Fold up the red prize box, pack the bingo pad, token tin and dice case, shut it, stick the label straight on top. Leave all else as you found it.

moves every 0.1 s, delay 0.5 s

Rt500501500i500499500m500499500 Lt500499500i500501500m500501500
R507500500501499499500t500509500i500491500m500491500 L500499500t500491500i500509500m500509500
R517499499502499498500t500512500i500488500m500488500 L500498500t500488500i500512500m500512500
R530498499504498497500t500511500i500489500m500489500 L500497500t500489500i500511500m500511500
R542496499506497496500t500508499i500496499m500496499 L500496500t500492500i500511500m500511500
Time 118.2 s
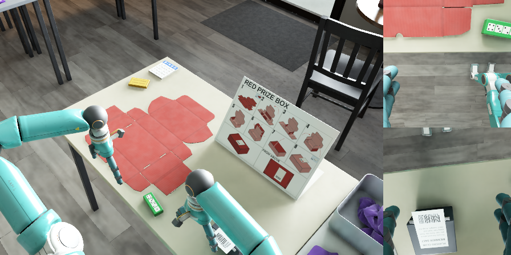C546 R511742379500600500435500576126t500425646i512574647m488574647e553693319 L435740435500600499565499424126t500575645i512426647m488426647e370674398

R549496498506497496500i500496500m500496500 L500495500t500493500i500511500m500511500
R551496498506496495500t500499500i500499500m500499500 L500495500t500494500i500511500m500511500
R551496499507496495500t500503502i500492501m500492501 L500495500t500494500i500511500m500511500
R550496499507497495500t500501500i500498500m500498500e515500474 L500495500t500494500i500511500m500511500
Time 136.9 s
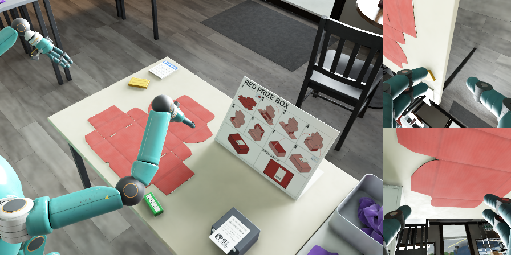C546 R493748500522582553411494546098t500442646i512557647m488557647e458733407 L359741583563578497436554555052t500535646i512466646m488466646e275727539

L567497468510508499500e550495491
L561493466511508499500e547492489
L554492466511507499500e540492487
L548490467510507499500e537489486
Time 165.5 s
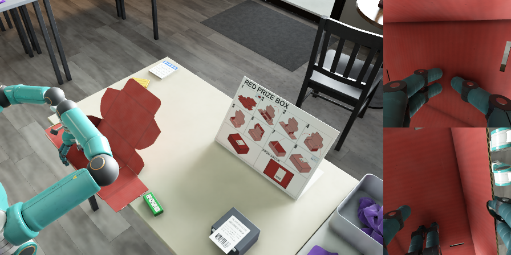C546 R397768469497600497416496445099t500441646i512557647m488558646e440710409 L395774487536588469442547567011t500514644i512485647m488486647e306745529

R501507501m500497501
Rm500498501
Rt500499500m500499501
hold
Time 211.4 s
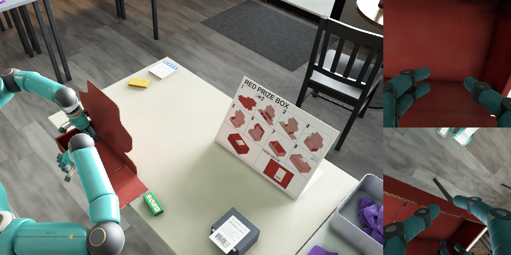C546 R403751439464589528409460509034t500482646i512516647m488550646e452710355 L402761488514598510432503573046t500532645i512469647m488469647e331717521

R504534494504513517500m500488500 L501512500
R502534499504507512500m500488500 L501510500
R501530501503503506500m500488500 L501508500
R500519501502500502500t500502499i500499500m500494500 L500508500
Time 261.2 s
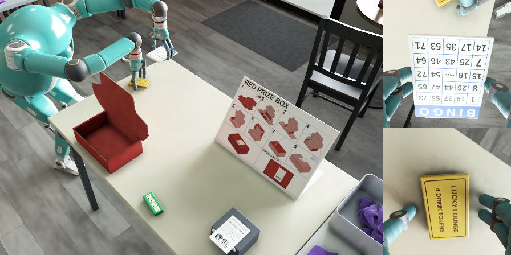C546 R437778598500600500522500598085t500448646i512551646m488551646e386721545 L465752626500600500427500568094t500558646i512447647m488448647e423711685

Rt500512500i500487500m500488500
Ri500488500m500488500
Rt500505500i500488500m500488500
Rt500503500i500488500m500488500
Rt500509500i500488500m500488500
Rt500508500i500495500m500494500
Rt500508498m500496499
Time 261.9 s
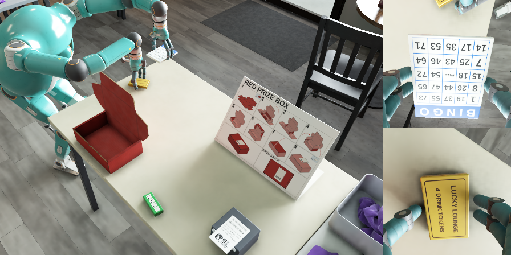C546 R437778598500600500522500598067t500458646i512541646m488542646e386721545 L465752626500600500427500568094t500558646i512447647m488448647e423711685

Rt500519496i500488497m500488497
Rt500529491i500479494m500479494
Ri500478494m500478494
Rt500530491i500476493m500476493
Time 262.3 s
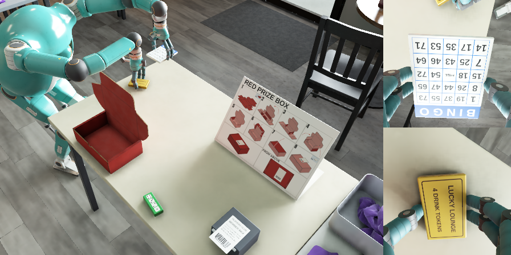C546 R437778598500600500522500598054t500461646i512532647m488532647e386721545 L465752626500600500427500568094t500558646i512447647m488448647e423711685

R500498500
R500494500
R500488500
R500483500
R500476500
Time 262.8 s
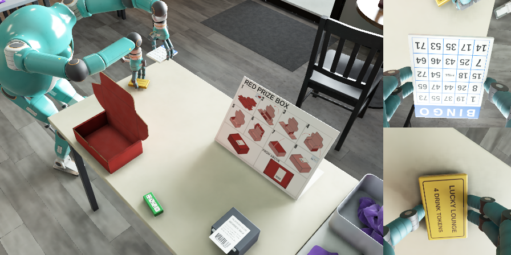C546 R437778598500600500522500598052t500463645i512532646m488532647e386721545 L465752626500600500427500568094t500558646i512447647m488448647e423711685

R499471500
R499467500
R500466500
R500469500
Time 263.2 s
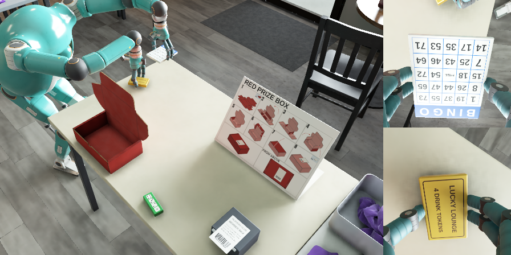C546 R438775598500600500522500598051t500463645i512532646m488532646e386720545 L465752626500600500427500568094t500558646i512447647m488448647e423711685

R499475500e498484504
R499485500
R500494500
hold
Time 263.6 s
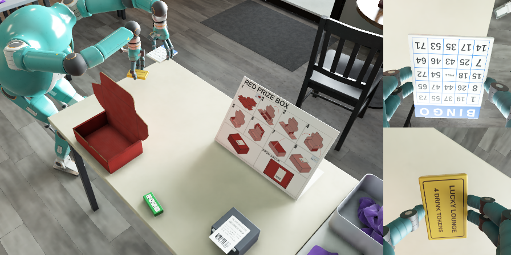C546 R437764598500600500522500598051t500463645i512532646m488532646e385715546 L465752626500600500427500568094t500558646i512447647m488448647e423711685

hold
R493498492 L494497502500504500500
R484497483 L487495504500508500500
R474495473 L479492505500512500500
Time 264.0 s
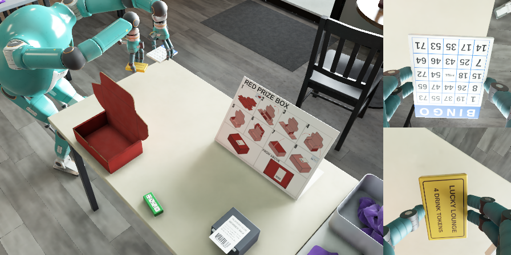C546 R437753598500600500522500598051t500463645i512532646m488532646e385709548 L465752626500600500427500568094t500558646i512447647m488448647e423711685

R468494466500501500500 L474490506500516500500
R465493462 L472489507500518500500e498493520
R465493462500501500500e467495461 L472489508500518501500e496487519
R465493463 L471489508500518501500e495487519
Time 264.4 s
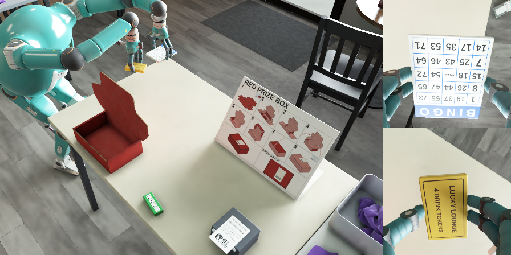C546 R436752596500600500522500598051t500463645i512532646m488532646e384708546 L464751627500600500430500571094t500558646i512447647m488448647e423711686

R464493463500501501500 L471489508500518501500
R464493462 L472490508501518501500e496493514
R465493462499501501500 L472489508500518501500e494486513
R465493463 L472489507500517501500e494487513
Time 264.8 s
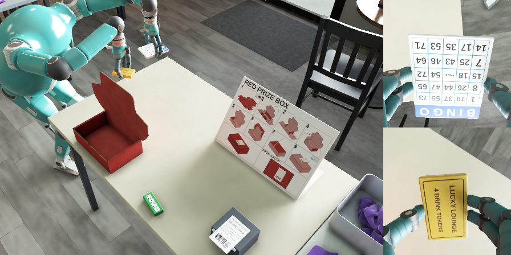C546 R422750581500600500523500597051t500463645i512532646m488532646e374708530 L452747629501600500448500586094t500558646i512447647m488448647e422709694

R465493463500501500500 L471488508500517500500e495491511
R465493462 L472489507500518500500e496495511
R464493462500501501500 L472489507500518501500e496495510
R465493463 L472489508500518501500
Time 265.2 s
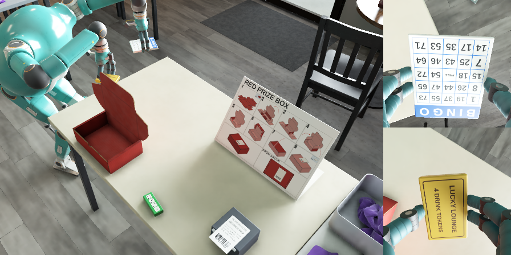C546 R407747564500600500524500597051t500463645i512532646m488532646e358707515 L440743633500600500473500596094t500558646i512447647m488448647e420705701

R466494464499501501500 L472490508501517501500e495492508
R472495470499501500500 L478492506501514500500e493487507
R480496479 L484493504500510500500e494489505
R490498489 L492496502500505501500
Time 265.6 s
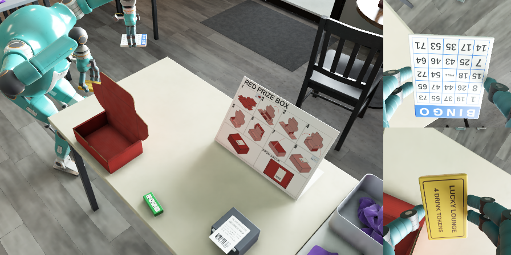C546 R394744550501600500525500597051t500463645i512532646m488532646e338706504 L429739635501600500496500600094t500558646i512447647m488448647e418701707

hold
hold
hold
hold
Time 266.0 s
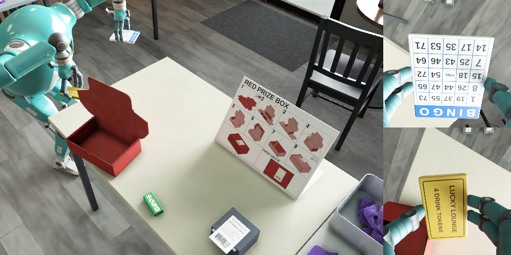C546 R380742535501600500527500596051t500463645i512532646m488532646e318705500 L418734638501600500521500598094t500558646i512447647m488448647e415697710

B499498501
B498496501
B497493502
B497489504
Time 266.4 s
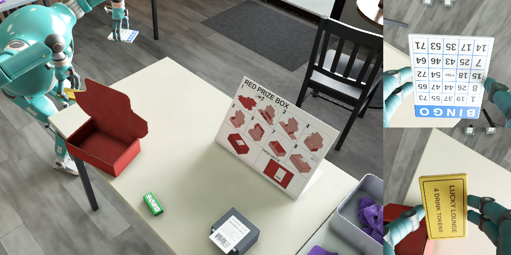C546 R377741532500600500527500596051t500463645i512532646m488532646e314705500 L416733639500600500525500597094t500558646i512447647m488448647e415696711

B496486505
B494483506
B493481506
B492478507
B491476508
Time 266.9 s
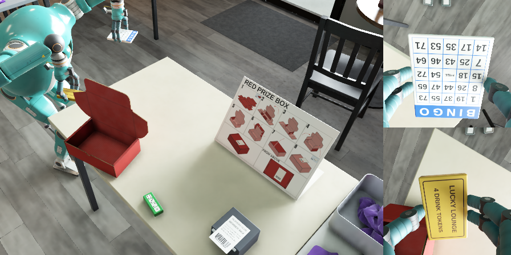C546 R376741531500600500526500596051t500463645i512532646m488532646e314705499 L415733638500600500525500597094t500558646i512447647m488448647e414696710

B490473510
B490471510
B489469511
B488467511
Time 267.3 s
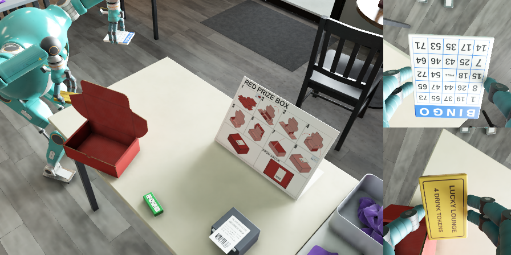C546 R375741527500600500525500597051t500463645i512532646m488532646e312705493 L411734635500600500523500597094t500558646i512447647m488448647e408696706

B488465512
L499500500 B488464512
B487462513
B486461513
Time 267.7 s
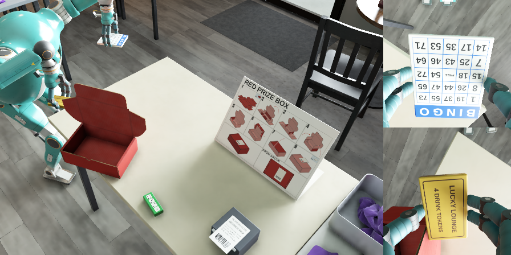C546 R370741519500600500522500598051t500463645i512532646m488532646e309705483 L404733627500600500520500598094t500558646i512447647m488448647e399696699

B486461514
B486461514
B486460514
B486460513
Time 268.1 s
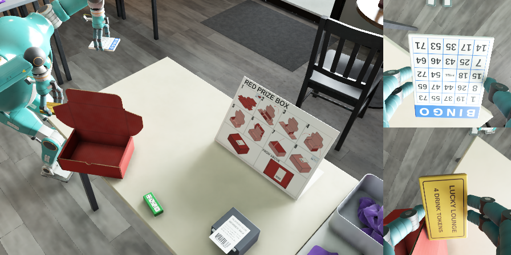C546 R366741508500600500519500598051t500463645i512532646m488532646e306705470 L395733617500600500517500599094t500558646i512447647m488448647e388696689

B486460513
B486460514
B487461514
B487463513
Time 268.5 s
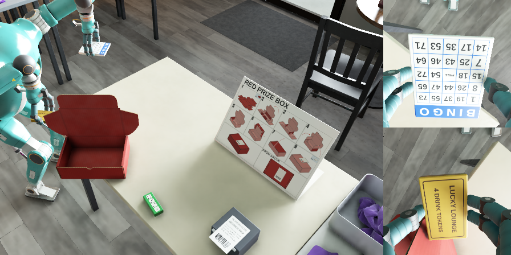C546 R361741496500600500515500599051t500463645i512532646m488532646e302705456 L385734607500600500513500599094t500558646i512447647m488448647e376696678

B487464512
B488465512
B488466512
B489468511
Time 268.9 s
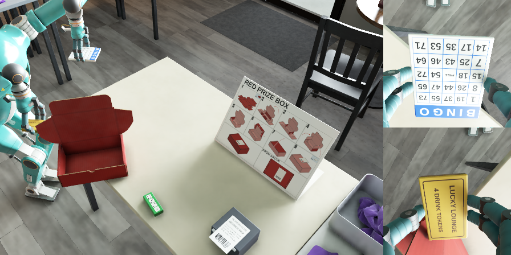C546 R356741483500600500510500599051t500463645i512532646m488532646e299705441 L376734595500600500509500600094t500558646i512447647m488448647e364696666

B490471510
B490473509
B491475509
B492477508
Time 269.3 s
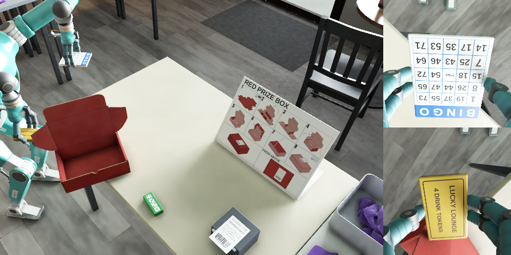C546 R352741472501600500507500600051t500463645i512532646m488532646e297705427 L368734584500600500505500600094t500558646i512447647m488448647e353696654

Rt500529492 B493480507
B494483506
B495486505
B496489504
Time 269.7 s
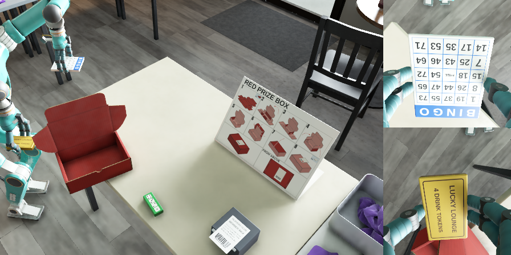C546 R350741462500600500504500600051t500463645i512532646m488532646e296705416 L362734575500600500502500600094t500558646i512447647m488448647e345696645

B497492502
B498495501
hold
B500498501
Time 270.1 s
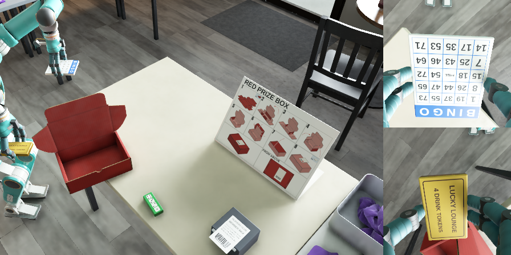C546 R348741456500600500502500600051t500463645i512532646m488532646e296705408 L359734569500600500500500600094t500558646i512447647m488448647e339696638

B501497503
B501495504
B502492506
B502489507
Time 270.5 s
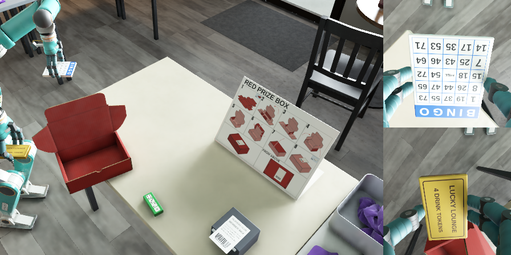C546 R347741452500600500501500600051t500463645i512532646m488532646e295705405 L357734565500600500499500600094t500558646i512447647m488448647e337696635

B502487509
B503485511
B504484513
B504482514
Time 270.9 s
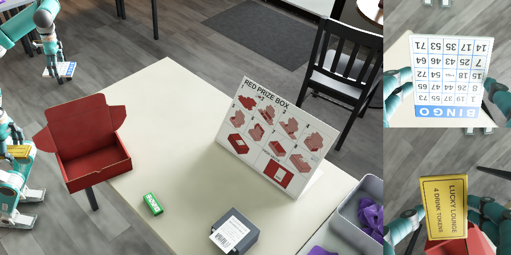C546 R348741452500600500500500600051t500463645i512532646m488532646e296705404 L357734565500600500498500600094t500558646i512447647m488448647e337696634

B504479515
B505477516
B506475518
B506474520
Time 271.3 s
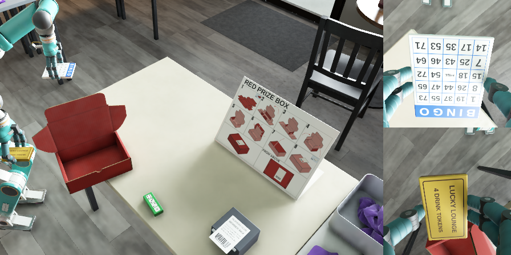C546 R351741449501600500497500600051t500463645i512532646m488532646e301705400 L357734563500600500496500600094t500558646i512447647m488448647e335696631

B506472521
B506470522
B507469523
R500500499 B508468524
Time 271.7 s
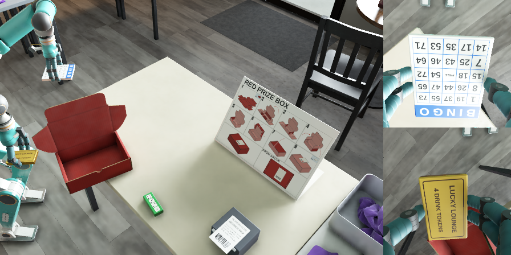C546 R357741445501600500493500600051t500463645i512532646m488532646e309705394 L357734559500600500491500600094t500558646i512447647m488448647e333696626

B508466525
B508465526
B508464527
B508463527
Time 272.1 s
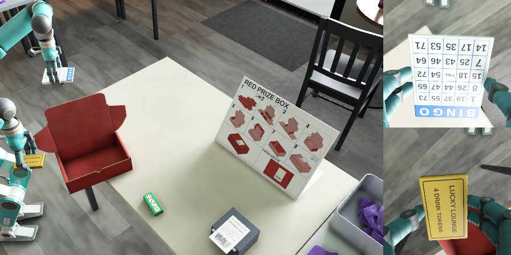C546 R365741441501600500487500599051t500463645i512532646m488532646e320705386 L359734554500600500485500599094t500558646i512447647m488448647e330696620

B509462528
B509461529
B509460529
B509460529
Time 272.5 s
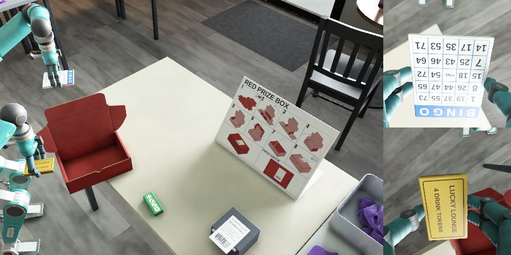C546 R376741435501600500479500598051t500463645i512532646m488532646e335705377 L361734547500600500477500597094t500558646i512447647m488448647e327696611

B510460530
B510460530
B509460530
B509459530
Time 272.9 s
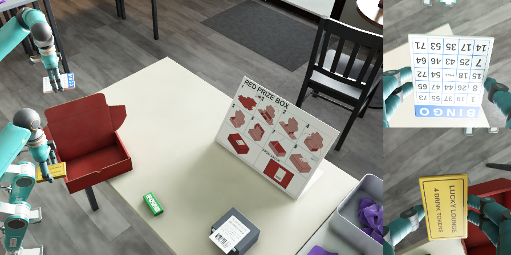C546 R386741430501600500472500596051t500463645i512532646m488532646e352705369 L363734541500600500470500596094t500558646i512447647m488448647e324696601

B509459530
B509460530
B509461529
B510461529
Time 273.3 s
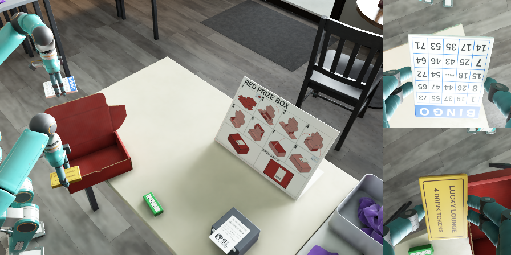C546 R401741425501600500463500593051t500463645i512532646m488532646e371705361 L367734533500600500461500592094t500558646i512447647m488448647e322696590

B509461528
B509462528
B508463528
B508464527
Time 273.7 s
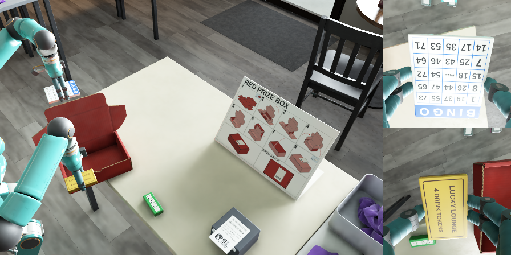C546 R415741422501600500454500589051t500463645i512532646m488532646e390705356 L371734526500600500453500588094t500558646i512447647m488448647e321696579

B508465526
B508467524
B507468523
B507470523
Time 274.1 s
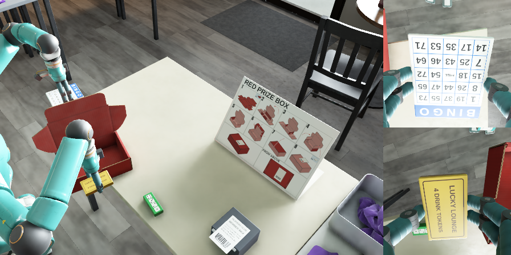C546 R428741420501600500447500585051t500463645i512532646m488532646e410705352 L375734520500600500445500584094t500558646i512447647m488448647e321696569

B507471522
B506473520
B505474519
B505476517
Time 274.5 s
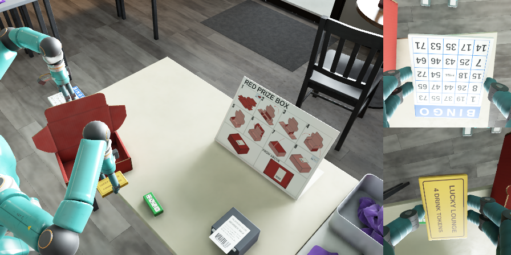C546 R439741419501600500441500581051t500463645i512532646m488532646e427705350 L379734516500600500440500580094t500558646i512447647m488448647e322696559

B505478516
B505480515
B504482513
B503484512
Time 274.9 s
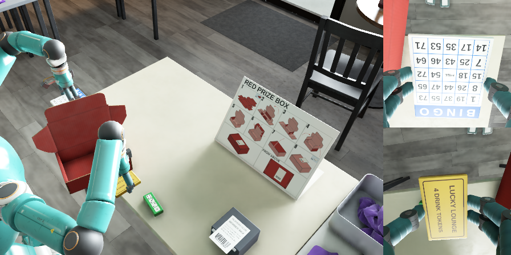C546 R450741420501600500435500576051t500463645i512532646m488532646e442705349 L384734512500600500434500575094t500558646i512447647m488448647e324696551

B503487510
B502489508
B502491507
B501493505
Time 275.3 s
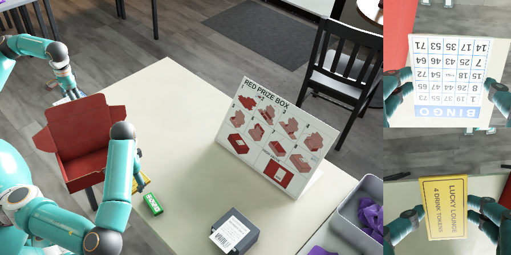C546 R458741420500600500432500573051t500463645i512532646m488532646e453705350 L387734509500600500430500572094t500558646i512447647m488448647e325696545

B501495503
hold
hold
hold
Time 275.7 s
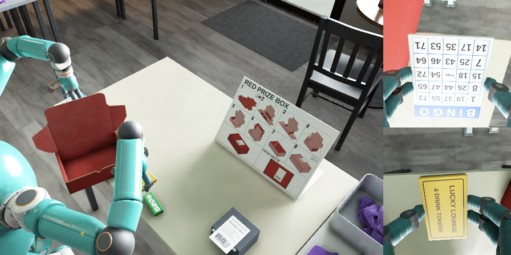C546 R462741421501600500429500571051t500463645i512532646m488532646e460705350 L389734507500600500428500570094t500558646i512447647m488448647e326696542

hold
hold
R503504509 L495500505
R506509520 L488501511
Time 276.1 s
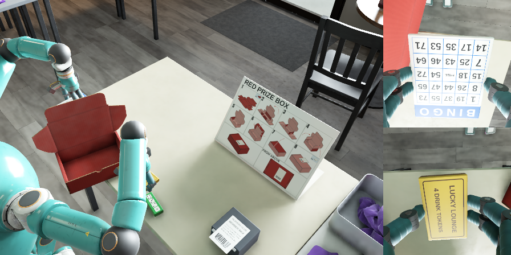C546 R465741421500600500429500570051t500463645i512532646m488532646e463705350 L390734506500600500427500569094t500558646i512447647m488448647e326696540

R509515532 L480502519
R511519540 L475502523
R512522543t500528493i500475492 L473502525
R512524542 L473503525
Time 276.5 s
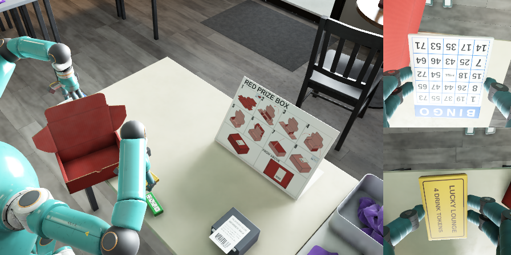C546 R464741421501600500429500570051t500463645i512532646m488532646e462705350 L390734506500600500427500569094t500558646i512447647m488448647e326696540

R512529539 L473503525
R510534533e507511528 L473502525500500501500e466503499
R506541520 L473502525
R503543508 L473502524
